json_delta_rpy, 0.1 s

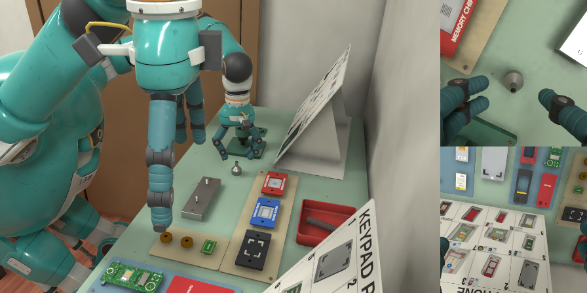R 491 -490 357, 0 0 -100, 0 100 0, 126, tips 0 -75 146, 12 74 147, -12 74 147. L 530 30 66, 1 0 -100, -96 -27 -1, 49, tips 0 34 145, 12 -32 147, -12 -32 146. Base. Camera 563 -793 552, -8 87 -49, 100 9 -1

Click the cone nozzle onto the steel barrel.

{"left": {"position": {"x": -0.6, "y": 1.1, "z": -6.2}, "grip": 0.38, "thumb": {"thumb_x": 0.0, "thumb_y": -2.3, "thumb_z": 0.1}, "index": {"index_x": 0.0, "index_y": 2.1, "index_z": 0.0}, "middle": {"middle_x": 0.0, "middle_y": 2.5, "middle_z": 0.1}}}
